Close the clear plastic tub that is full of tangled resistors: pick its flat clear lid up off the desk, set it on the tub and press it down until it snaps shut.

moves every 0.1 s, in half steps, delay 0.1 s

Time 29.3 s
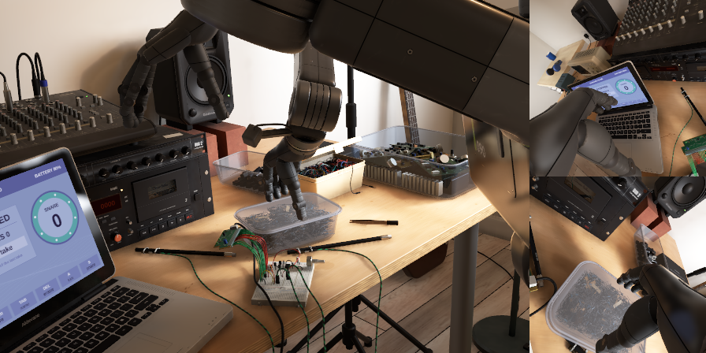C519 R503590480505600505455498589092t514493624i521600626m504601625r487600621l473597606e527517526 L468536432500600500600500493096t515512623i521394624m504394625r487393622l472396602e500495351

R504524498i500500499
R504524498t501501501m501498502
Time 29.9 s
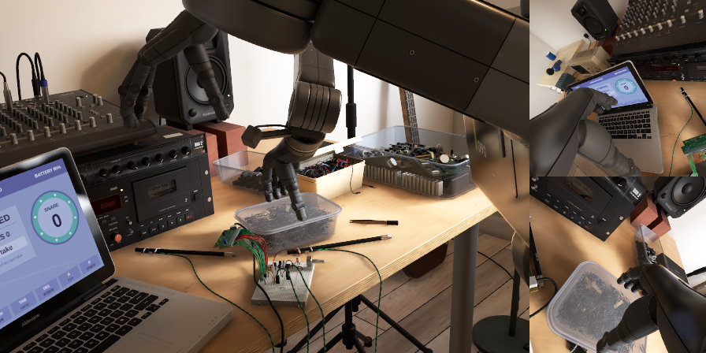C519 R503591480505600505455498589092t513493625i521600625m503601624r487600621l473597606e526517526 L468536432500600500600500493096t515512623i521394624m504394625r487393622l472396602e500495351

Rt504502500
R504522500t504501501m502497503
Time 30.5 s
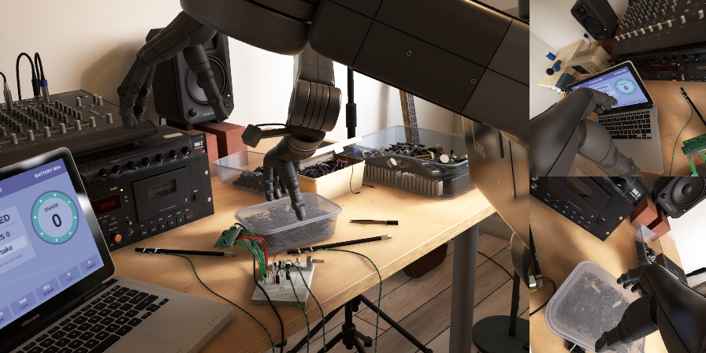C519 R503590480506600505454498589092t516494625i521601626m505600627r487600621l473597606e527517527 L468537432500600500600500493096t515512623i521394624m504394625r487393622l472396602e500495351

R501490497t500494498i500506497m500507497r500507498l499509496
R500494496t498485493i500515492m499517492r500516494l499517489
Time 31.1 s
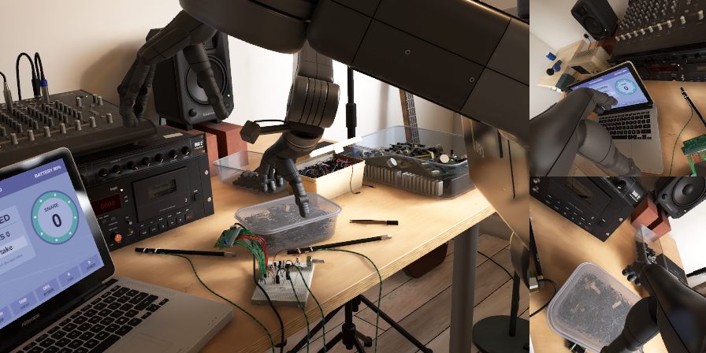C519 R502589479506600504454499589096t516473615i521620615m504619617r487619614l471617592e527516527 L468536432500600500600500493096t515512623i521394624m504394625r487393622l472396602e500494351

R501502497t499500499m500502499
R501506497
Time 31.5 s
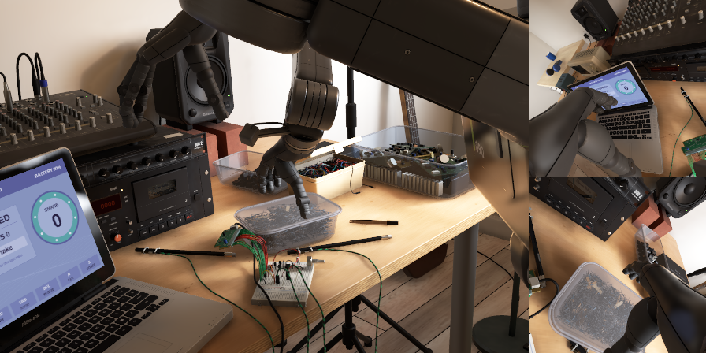C519 R502591479506600504454499589096t514474614i521621615m504621616r487622612l472618592e526517526 L468536432500600500600500493096t515512623i521394624m504394625r487393622l472396602e500494351

R502516499
R502516499
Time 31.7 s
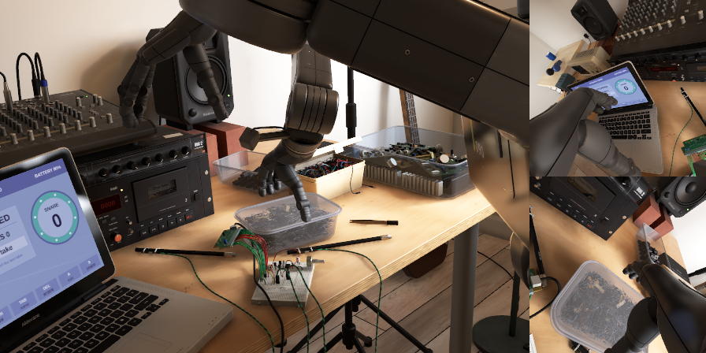C519 R502592479506600504454499589096t513474614i521621615m504621616r487622612l472618592e526518526 L468536432500600500600500493096t515512623i521394624m504394625r487393622l472396602e500494351

R502512499
R501508497
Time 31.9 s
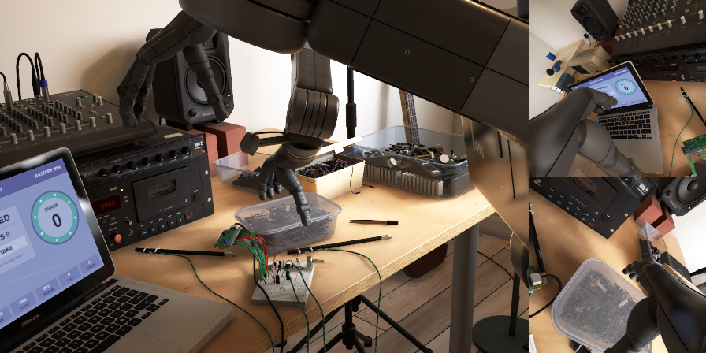C519 R502594479506600504454499589096t513474614i521621615m504621616r487622612l472618592e526519526 L468536432500600500600500493096t515512623i521394624m504394625r487393622l472396602e500494351

R501504497
hold
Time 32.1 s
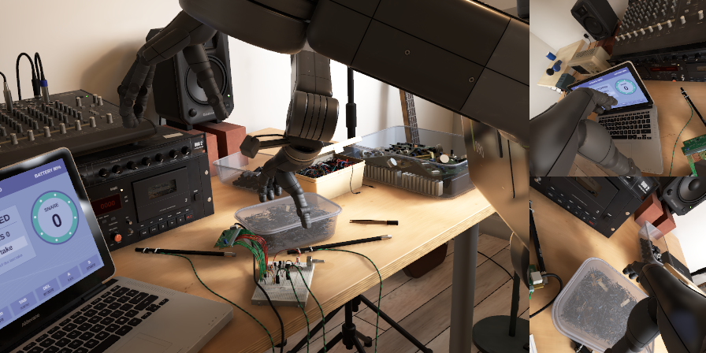C519 R502595479506600504454499589096t513474614i521621615m504621616r487622612l472618592e525520526 L468536432500600500600500493096t515512623i521394624m504394625r487393622l472396602e500494351

hold
Rt502500501i500498502m500499501r500499501l500498501
Rt502504503i500494504m500495503r500495504l500495505
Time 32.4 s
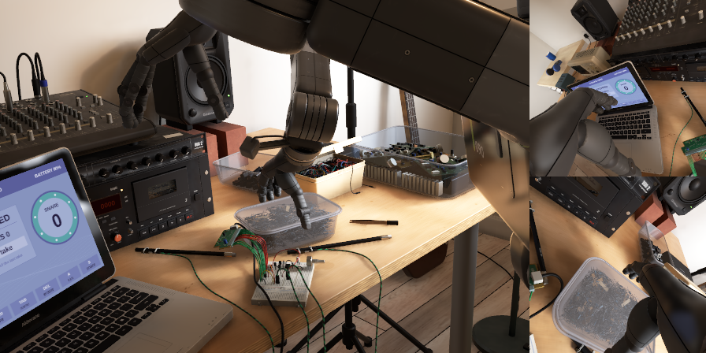C519 R502595479506600504454499589096t513474614i521621615m504621616r487622612l472618592e525520526 L468536432500600500600500493096t515512623i521394624m504394625r487393622l472396602e500494351

Ri500493504l500495505
Rt500504502i500494503m500495503r500494504l500496503
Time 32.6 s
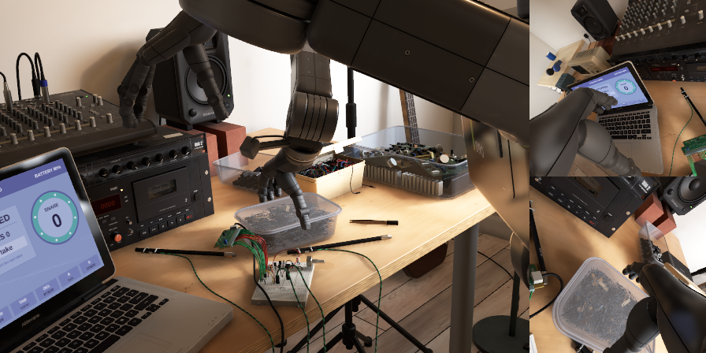C519 R502595479506600504454499589096t515475616i521618617m504618618r487619615l472614595e525520526 L468536432500600500600500493096t515512623i521394624m504394625r487393622l472396602e500495351

Ri500498501m500501500r500495503l500497502
Ri500497501m500501499r500495503l500498502
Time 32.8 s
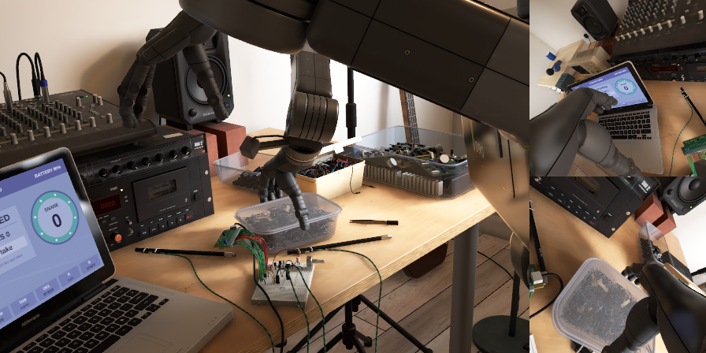C519 R502595479506600504454499589096t515476616i521616618m504617619r487616617l472610598e525520526 L468536432500600500600500493096t515512623i521394624m504394625r487393622l472396602e500495351

Rt500506502i500495502m500499499r500498501
Rt500508503i500493503m500498501r500497501
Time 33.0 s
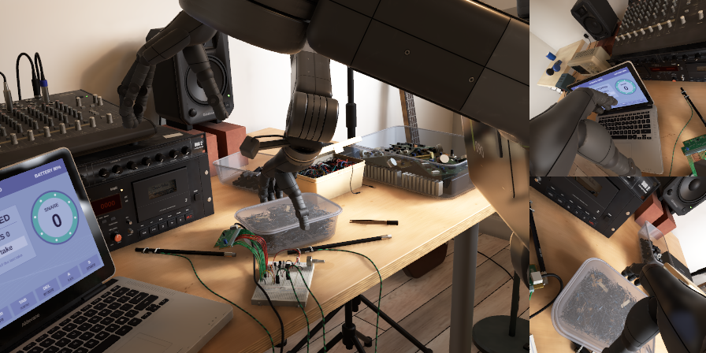C519 R502595479506600504454499589096t515477617i521616618m504618618r487615617l472608600e525520526 L468536432500600500600500493096t515512623i521394624m504394625r487393622l472396602e500495351

Rm500498501r500496501
Rt500505502
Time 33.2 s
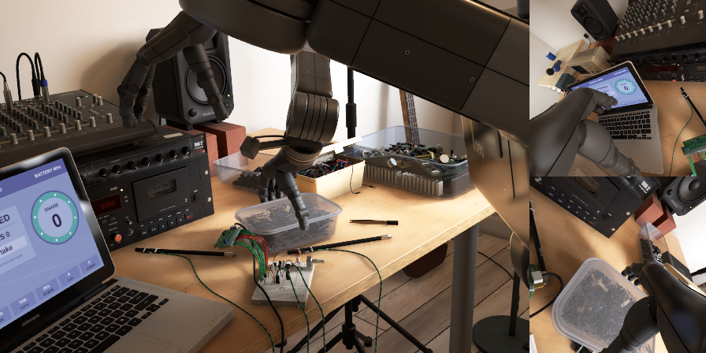C519 R502595479506600504454499589096t515479617i521616618m504617619r487616617l472609599e525520526 L468536432500600500600500493096t515512623i521394624m504394625r487393622l472396602e500495351

Rr500497501
R502498499t499505502
R502496499
R502494499
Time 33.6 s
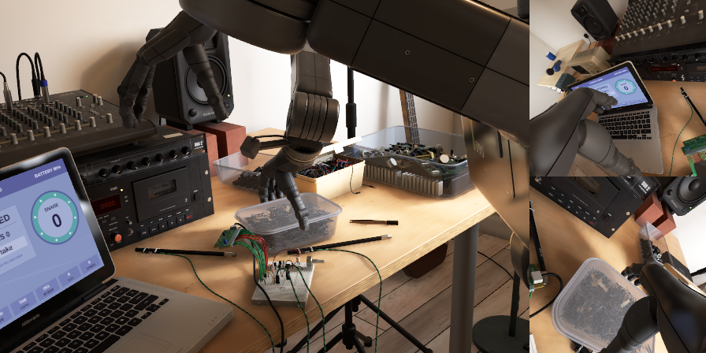C519 R502595479506600504454499589096t515478617i521616618m504617619r487616617l472609599e525520526 L468536432500600500600500493096t515512623i521394624m504394625r487393622l472396602e500495351

R501494497
R501492497
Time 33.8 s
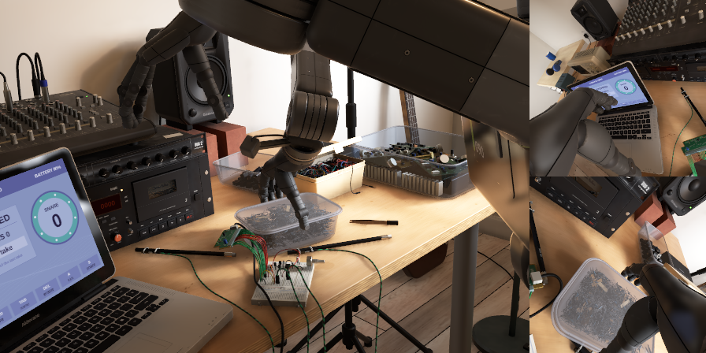C519 R502594479506600504454499589096t515478617i521615619m504616619r487615617l472609599e525520526 L468537432500600500600500493096t515512623i521394624m504394625r487393622l472396602e500495351

hold
hold
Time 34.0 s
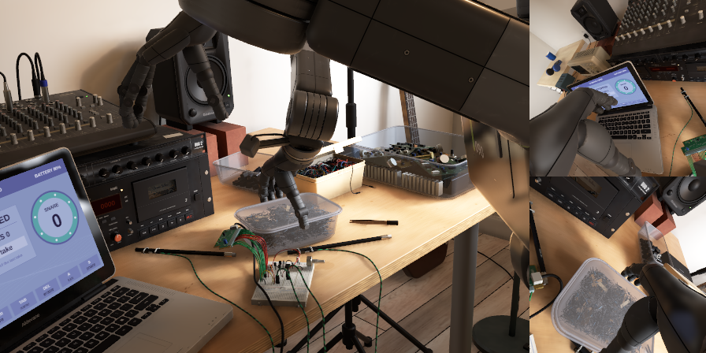C519 R502594479506600504454499589096t515478617i521615619m504616619r487615617l472609599e525520526 L468536432500600500600500493096t515512623i521394624m504394625r487393622l472396602e500495351

hold
R498492505
R493490512e512488506
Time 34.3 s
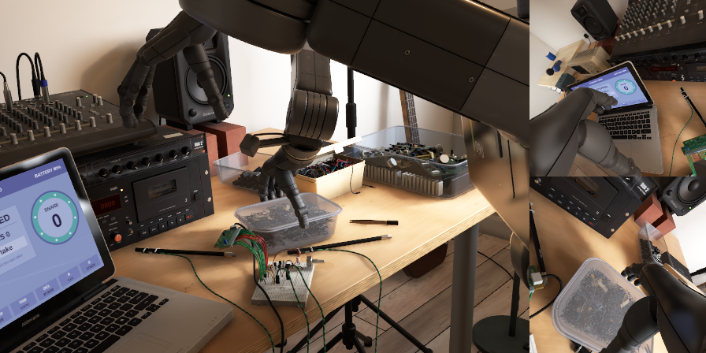C519 R502594479506600504454499589096t515478617i521615619m504616619r487615617l472609599e526519526 L468536432500600500600500493096t515512623i521394624m504394625r487393622l472396602e500495351

R485490520500498500500
R480488527500496500500
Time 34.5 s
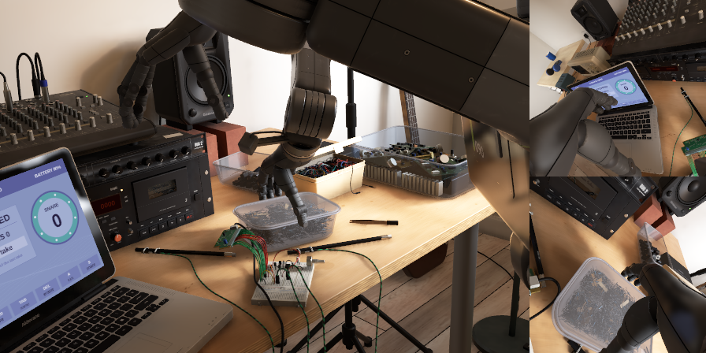C519 R501593480506600504454499589096t515478617i521615619m504616619r487615617l472609599e527519527 L468536432500600500600500493096t515512623i521394624m504394625r487393622l472396602e500494351

R474492534500492500500
R469496541500486500500
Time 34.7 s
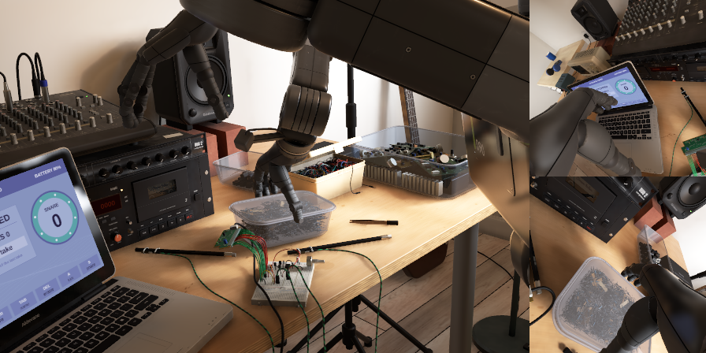C519 R498592484506600504453500588096t515478617i521616619m504616619r487614618l472609599e531518530 L468536432500600500600500493096t515512623i521394624m504394625r487393622l472396602e500494351

R468498544501484502500
R467498542501484502500
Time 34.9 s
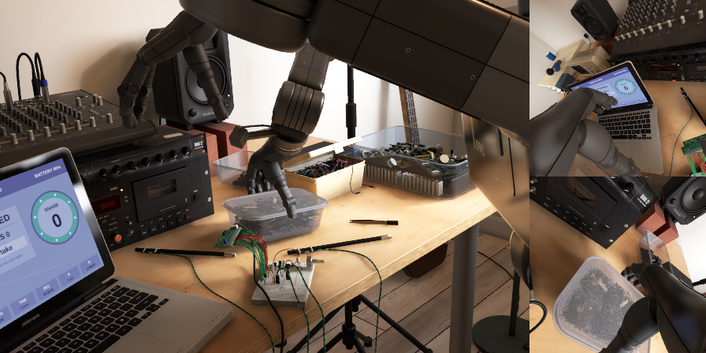C519 R495593489506600504448500585096t515478618i521616619m504616619r487614618l472609599e536518534 L468537432500600500600500493096t515512623i521394624m504394625r487393622l472396602e500494351

R472498535501486502500
R477498531501488502500
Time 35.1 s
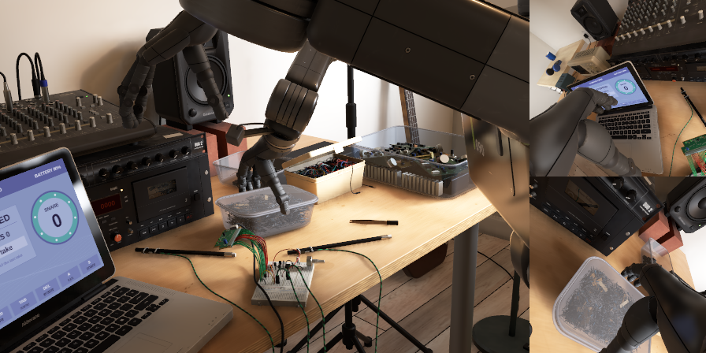C519 R491593493506600504443499582096t515478618i521616619m504616619r487614618l472609599e539518536 L468536432500600500600500493096t515512623i521394624m504394625r487393622l472396602e500494351

R483500521500492500500
R491502513500496500500
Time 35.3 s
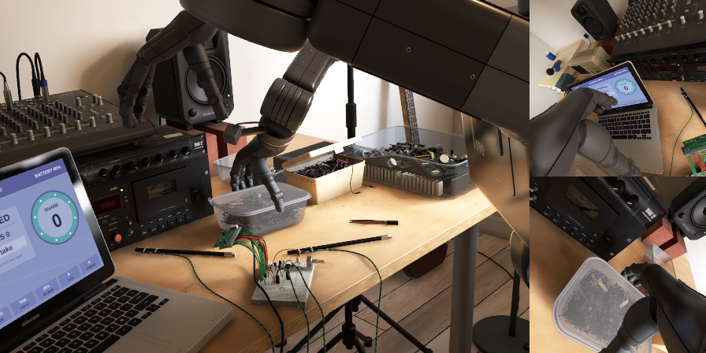C519 R489593497505600505440499580096t515478618i521616619m504616619r487614618l472609599e541519538 L468536432500600500600500493096t515512623i521394624m504394625r487393622l472396602e500494351

R496504506
R498506501501498502500r501500500
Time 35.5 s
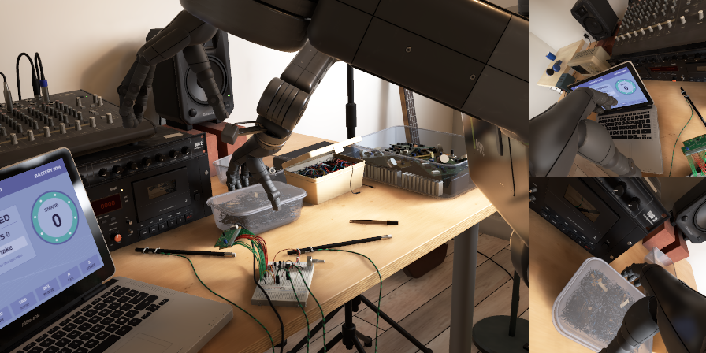C519 R488594498505600505439499579096t515478618i521615619m504616619r487614617l472609599e542519538 L468536432500600500600500493096t515512623i521394624m504394625r487393622l472396602e500494351

hold
hold
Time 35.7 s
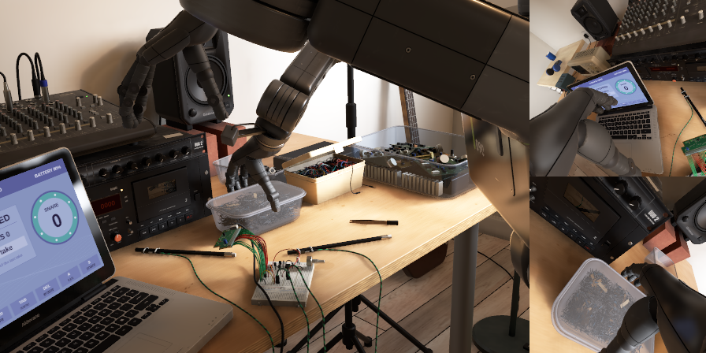C519 R488594498505600505438499579096t515478618i521615619m504616619r487615617l472609599e541520538 L468536432500600500600500493096t515512623i521394624m504394625r487393622l472396602e500494351

R502500499
hold
R502500499t503504502i500495502
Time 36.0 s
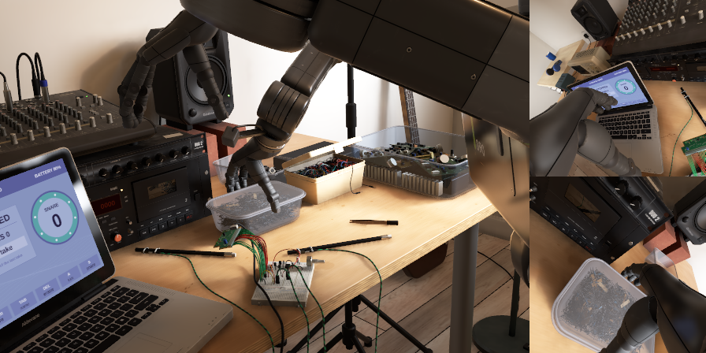C519 R488595498504600505438498579096t516477617i521616619m504616619r488615617l472609599e541520538 L468536432500600500600500493096t515512623i521394624m504394625r487393622l472396602e500494351

Rt499501501i500498501m500499500
Rt499500500i500501500m500501500r500501500
Rt499499500i500502499m500502499r500502499l500501499
Rt505498498i500502498m500503498r500502498l500502498
Rt503497498i500502498m500503497r500503498l500503497
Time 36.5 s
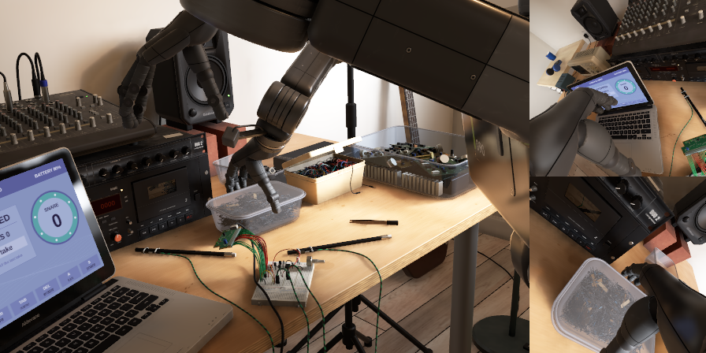C519 R488595498505600505438499579096t515476617i521617618m504618618r488617616l472609599e542520538 L468537432500600500600500493096t515512623i521394624m504394625r487393622l472396602e500494351

Rt500498498i500502498m500502499r500503498l500503498
Rt496499498i500502498r500503498l500503498
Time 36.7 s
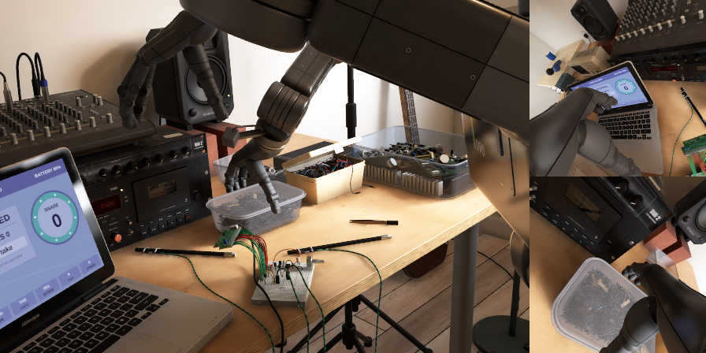C519 R488595498505600505438499579096t519474616i521618616m504619616r488618615l472611597e542520538 L468537432500600500600500493096t515512623i521394624m504394625r487393622l472396602e500494351

R501496497r500502498l500505496
R501484497l500505496
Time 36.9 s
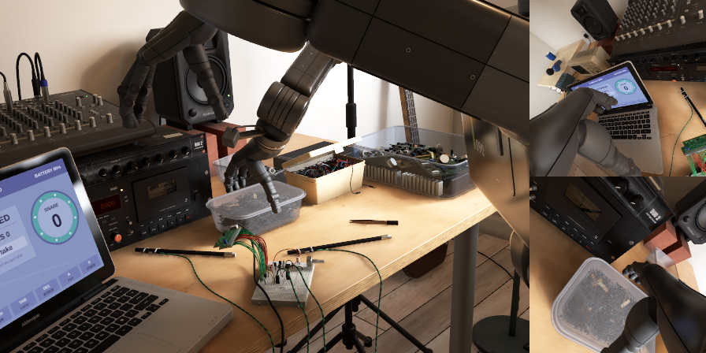C519 R488595498505600505438499579096t517474615i521619616m504620616r488620614l472613596e542520538 L468536432500600500600500493096t515512623i521394624m504394625r487393622l472396602e500494351

R503470496
R505450496t500498500e509474500
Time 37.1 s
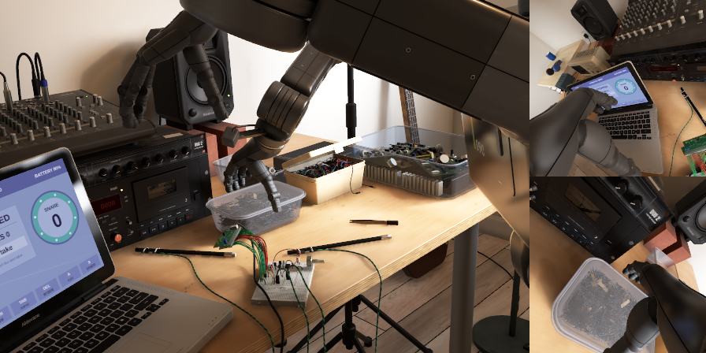C519 R488593498505600505438499579096t515475615i521620615m504620617r488621613l472617593e542519538 L468536432500600500600500493096t515512623i521394624m504394625r487393622l472396602e500494351

R508436489
R515424480
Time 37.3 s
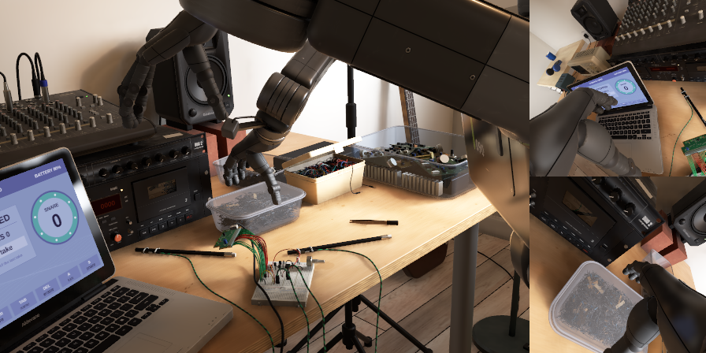C519 R488588498505600505438499579096t515474615i521620615m504620617r488621613l472618592e543516538 L468537432500600500600500493096t515512623i521394624m504394625r487393622l472396602e500495351

R520420473
R523426469
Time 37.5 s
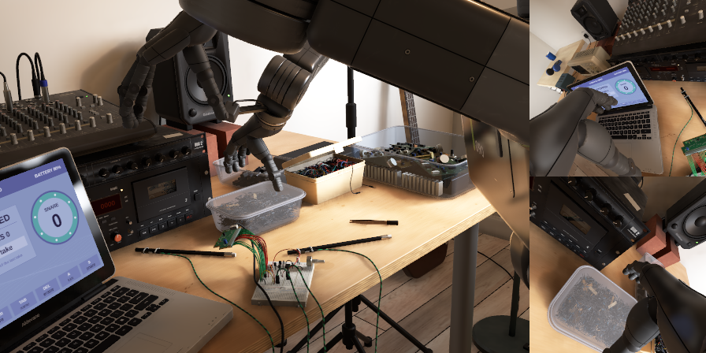C519 R490580495504600505438499579096t515473615i521620615m504620617r488621613l472618592e544513538 L468536432500600500600500493096t515512623i521394624m504394625r487393622l472396602e500494351

R522438472
R517456479
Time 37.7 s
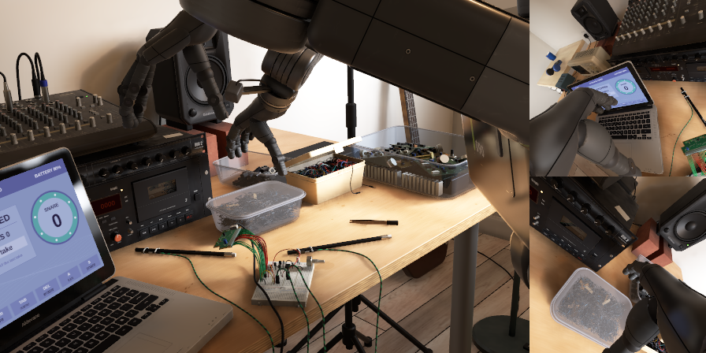C519 R492573492504600505438499579096t515473615i521620615m504620617r488621613l472618592e544510537 L468536432500600500600500493096t515512623i521394624m504394625r487393622l472396602e500494351

R511470486
R507484492
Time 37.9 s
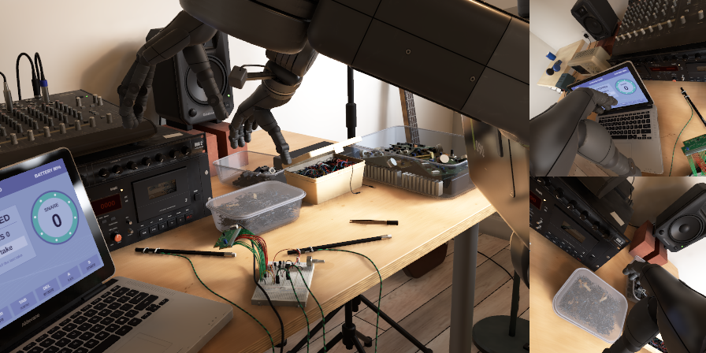C519 R494569491504600505438499579096t515473615i521620615m504620617r488621613l472618592e544509537 L468536432500600500600500493096t515512623i521394624m504394625r487393622l472396602e500494351

hold
hold
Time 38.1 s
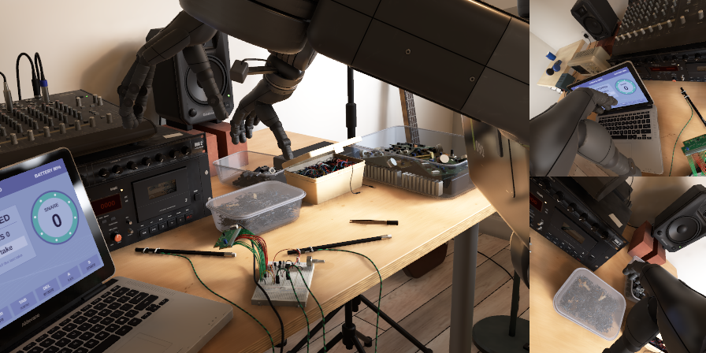C519 R494567490505600505438499579096t515473615i521620615m504620617r488621613l472618592e544508537 L468536432500600500600500493096t515512623i521394624m504394625r487393622l472396602e500494351

hold
hold
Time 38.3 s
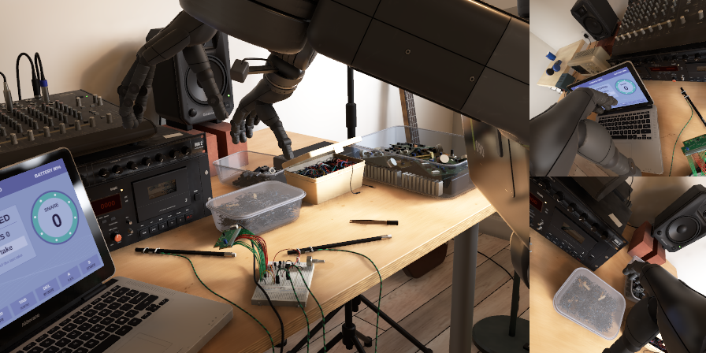C519 R494567490505600505438499579096t515473615i521620615m504620617r488621613l472618592e544508537 L468536432500600500600500493096t515512623i521394624m504394625r487393622l472396602e500494351

hold
hold
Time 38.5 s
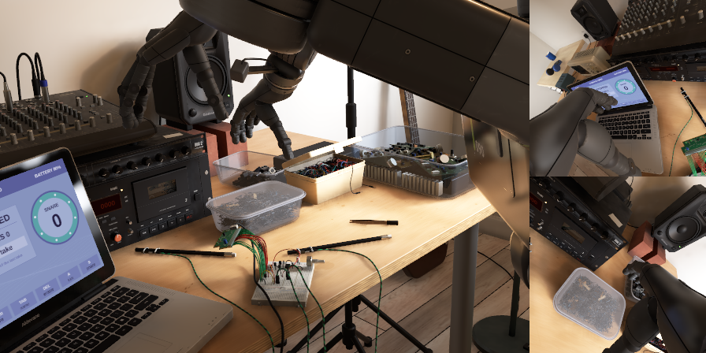C519 R494567490505600505438499579096t515473615i521620615m504620617r488621613l472618592e544508537 L468536432500600500600500493096t515512623i521394624m504394625r487393622l472396602e500494351

hold
hold
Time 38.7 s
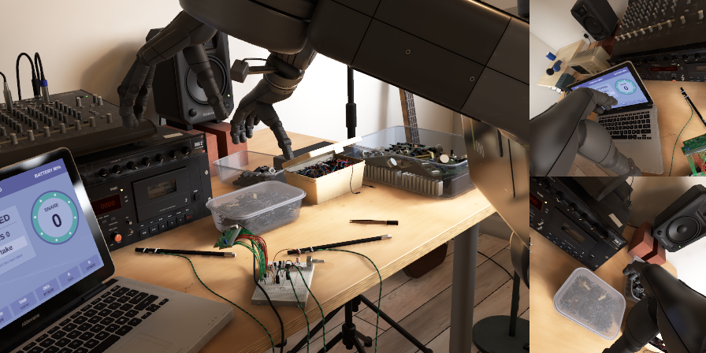C519 R494568490505600505438499579096t515473615i521620615m504620617r488621613l472618592e544508537 L468536432500600500600500493096t515512623i521394624m504394625r487393622l472396602e500494351

hold
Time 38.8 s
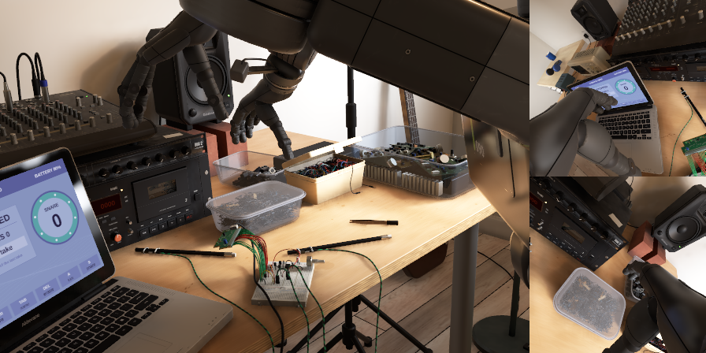C519 R494568490505600505438499579096t515473615i521620615m504620617r488621613l472618592e544508537 L468536432500600500600500493096t515512623i521394624m504394625r487393622l472396602e500494351

hold
hold
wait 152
done
